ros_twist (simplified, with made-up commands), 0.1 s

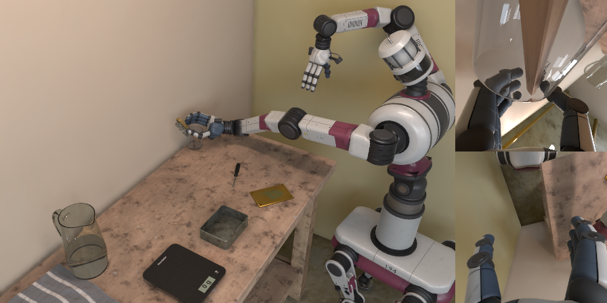R 496 8 304, 0 0 -100, 0 100 0, 126, tips 0 -75 145, 23 74 147, 0 74 147, -23 74 147. L 847 428 130, 56 81 20, -72 59 -36, 34, tips 0 26 145, 23 -22 146, 0 -25 147, -23 -23 146. Camera -363 1520 1144, 55 -60 -58, -74 -67 0

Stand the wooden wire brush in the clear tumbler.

right_twist: {linear: {x: 0.000, y: 0.000, z: 0.000}, angular: {x: 0.00, y: 0.00, z: 0.00}}
right_gripper: {position: 0.126}
right_thumb: {thumb_x: 0.000, thumb_y: 0.000, thumb_z: 0.000}
right_index: {index_x: 0.000, index_y: 0.000, index_z: 0.000}
right_middle: {middle_x: 0.000, middle_y: 0.000, middle_z: 0.000}
right_ring: {ring_x: 0.000, ring_y: 0.000, ring_z: 0.000}
left_twist: {linear: {x: -0.055, y: -0.080, z: 0.012}, angular: {x: 0.00, y: 0.00, z: 0.00}}
left_gripper: {position: 0.053}
left_thumb: {thumb_x: 0.000, thumb_y: 0.000, thumb_z: 0.000}
left_index: {index_x: 0.000, index_y: 0.000, index_z: 0.000}
left_middle: {middle_x: 0.000, middle_y: 0.000, middle_z: 0.000}
left_ring: {ring_x: 0.000, ring_y: 0.000, ring_z: 0.000}
